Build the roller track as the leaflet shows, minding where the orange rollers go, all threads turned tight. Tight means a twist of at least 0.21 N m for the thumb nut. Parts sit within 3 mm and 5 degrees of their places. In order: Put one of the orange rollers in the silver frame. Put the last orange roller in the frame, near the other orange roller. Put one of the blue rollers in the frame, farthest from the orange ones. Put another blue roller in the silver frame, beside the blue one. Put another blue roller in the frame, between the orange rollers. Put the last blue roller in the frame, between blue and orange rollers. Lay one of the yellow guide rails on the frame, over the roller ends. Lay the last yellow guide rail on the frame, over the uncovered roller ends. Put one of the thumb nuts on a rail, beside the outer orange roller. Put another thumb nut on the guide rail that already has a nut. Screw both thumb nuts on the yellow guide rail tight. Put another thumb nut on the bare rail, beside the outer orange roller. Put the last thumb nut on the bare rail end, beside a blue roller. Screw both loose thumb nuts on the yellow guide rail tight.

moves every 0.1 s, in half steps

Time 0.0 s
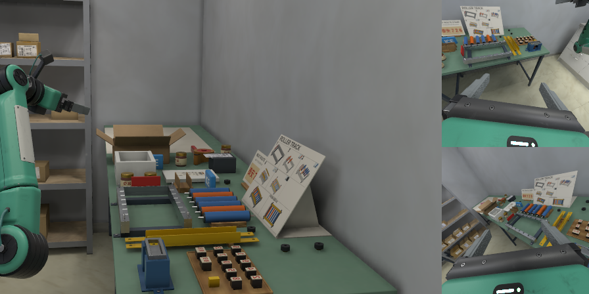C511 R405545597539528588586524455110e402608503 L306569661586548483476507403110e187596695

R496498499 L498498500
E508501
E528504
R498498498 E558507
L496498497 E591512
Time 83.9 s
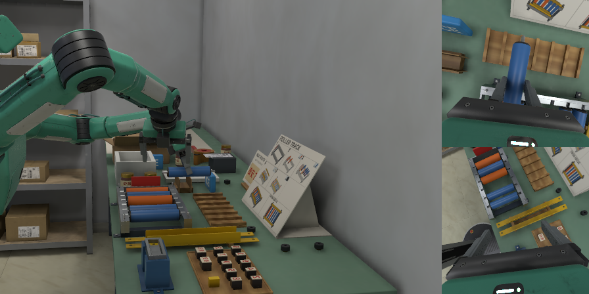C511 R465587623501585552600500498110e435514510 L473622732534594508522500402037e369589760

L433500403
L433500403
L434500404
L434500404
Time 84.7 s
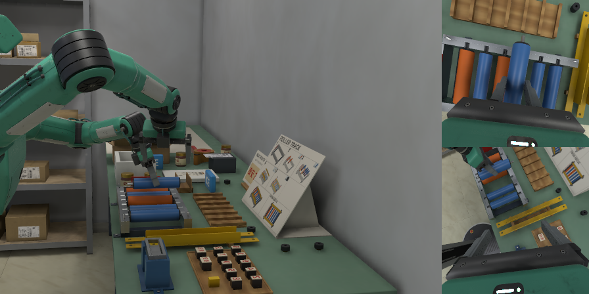C511 R465587623501585552600500498110e435514510 L448625696534594508521500402037e368594759

L479556472
L489552488
L495536496
L498516499
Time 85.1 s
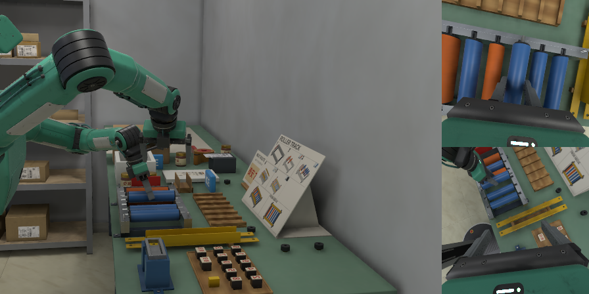C511 R465587623501585552600500498110e435514510 L445635693534594507521500402037e366598758

L498504499
hold
hold
L498506499
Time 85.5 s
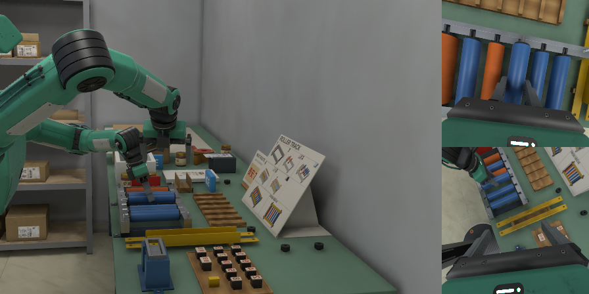C511 R465587623501585552600500498110e435514510 L445636693534594507521500402037e366598758

L498514499500498500500
L497522500e498504499
L497522500e497502500
L500520500
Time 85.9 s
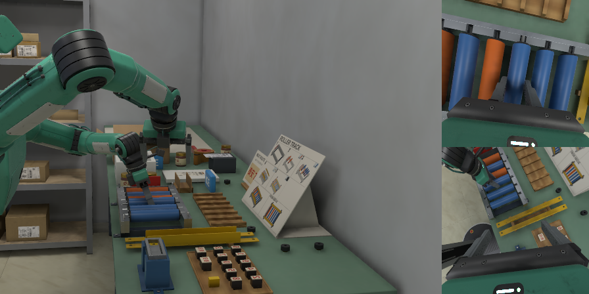C511 R465587623501585552600500498110e435514510 L445641693533594508522500402037e365599758

L498518499500500500510
L498508499500500500507
hold
L498498499
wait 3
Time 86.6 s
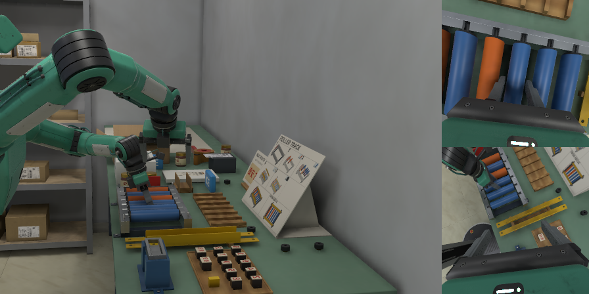C511 R465587623501585552600500498110e435514510 L445643693533594508522500402044e365600758

R501496493
R505494485498502499500
R510490477500504497500
R513488466498506496500
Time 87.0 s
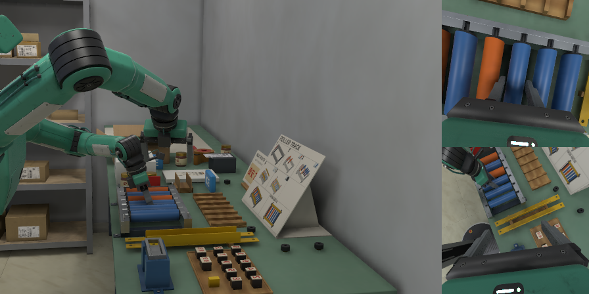C511 R467586620503585552600499497110e434513508 L445643693533594507522500402044e365600758

R518486457497508495500
R523484449495510493500
R525478440497512492500e466484469
R526476430497514492500e460482463
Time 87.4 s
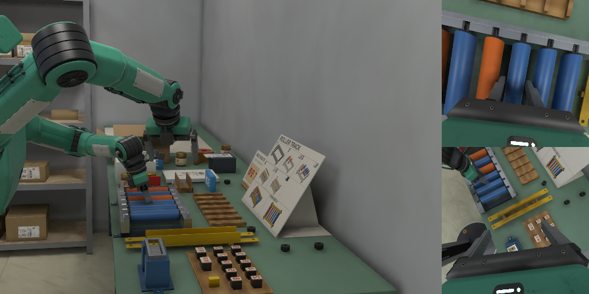C511 R472582609511586549599494489110e428511501 L445643693533594507522500402044e365600758

R525474421498516493500e457484458
R525472416498516493500e452486454
R523472409497518492500e448490453
R520470403497518492500e444494449
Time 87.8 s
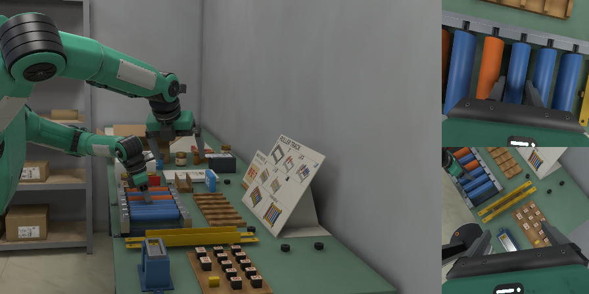C511 R477577591521586546597489477110e417508491 L445643693533594507522500402044e365600758

R515470400498520493500e439500445
R512472397500520494500e438504444
R506476395501520496500e434512441
R499478397504520495500e434518441
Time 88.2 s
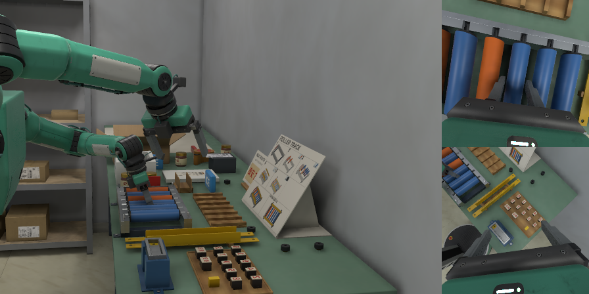C511 R479572570531585543592485464110e403509479 L445643693533594507522500402044e365600758

R494482400505520497500e433526440
R488488406507518498500e436534443
R485496413508518499500e439544445
R481502423511516499500e444552449
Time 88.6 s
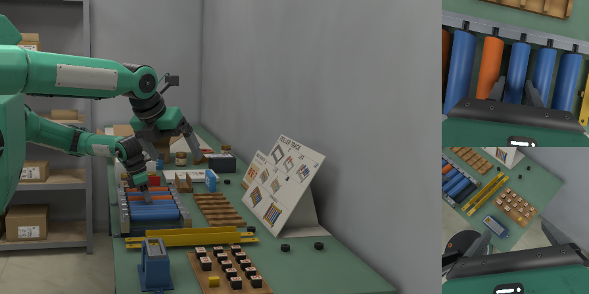C511 R477570551538582544586487451110e389517466 L445643693533594507522500402044e365600758

R478508434513512500500e449560451
R475514447511510502500e457564455
R474520459513508503500e464568462
R475524474514506502500
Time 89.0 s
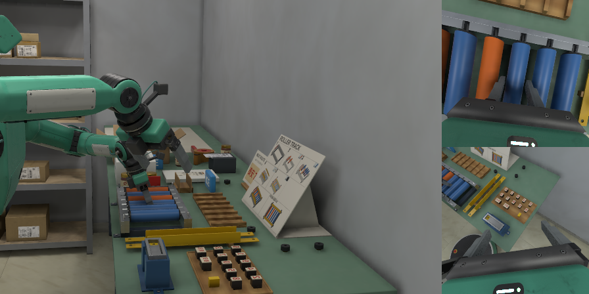C511 R473574541540577550583493444110e379531456 L445643693533594508522500402044e365600758

R478526486516502503500
R477526499516498503500e494580476
R478526513513496503500e506582481
R478526526511494502500e513578488
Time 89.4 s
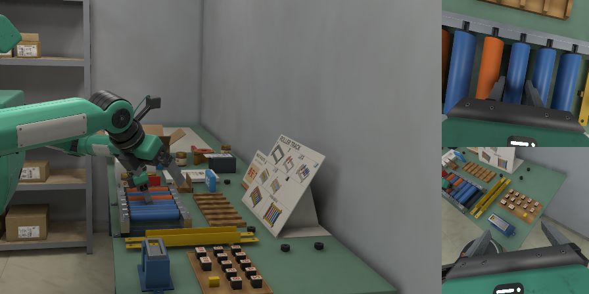C511 R469579541538572558584501445110e377548450 L445643693533594508522500402044e365600758

R479526537511490502500e522578493
R479522546511488502500e531578498
R481518553511486502500
R479516558510486501500e543570508
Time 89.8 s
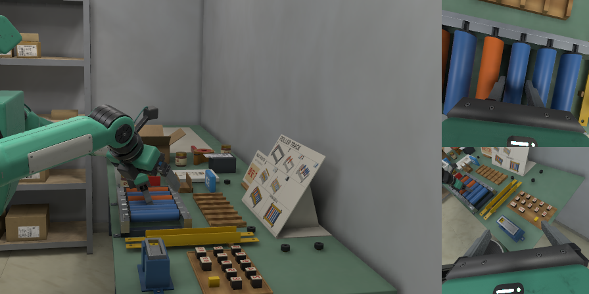C511 R465584551531567567588506453110e382563450 L445643693533594508522500402044e365600758

R479510561507484498500e549560513 Le501500498
R477506564504482498500e552552516
R477502567504482498500e555544518
R475502566504482498500e556534524
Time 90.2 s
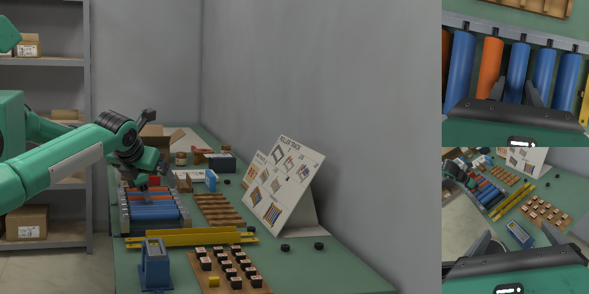C511 R461586564523565573593507464110e392573453 L445643693533594508522500402044e365600758

R475502560500482497500e551526520
R475500557500482497500e551522523
R476498553500484497500e550516527
R477496549498486496500e544512522
